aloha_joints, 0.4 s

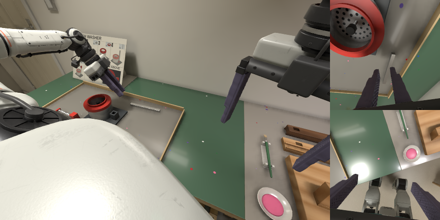R joints 118 0 -86 83 -62 97 -95, 365 72 278, 0 0 -100, 0 -100 0, 128. L joints 56 114 -73 85 -47 70 -77, 303 611 121, 36 -31 -88, 64 77 -1, 25. Torso joints 298. Base. Camera 123 64 493, 47 57 -67, 77 -64 0
[0.985, 1.992, -1.271, 1.477, -0.815, 1.216, -1.339, 0.20, 2.062, 0.005, -1.500, 1.441, -1.089, 1.694, -1.656, 1.00, 0.298, 0.000, 0.000, 0.000]

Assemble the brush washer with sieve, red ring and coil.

[1.088, 1.671, -1.484, 1.001, -0.470, 1.458, -1.881, 0.20, 2.063, 0.006, -1.500, 1.444, -1.088, 1.694, -1.655, 1.00, 0.298, 0.000, 0.000, 0.000]
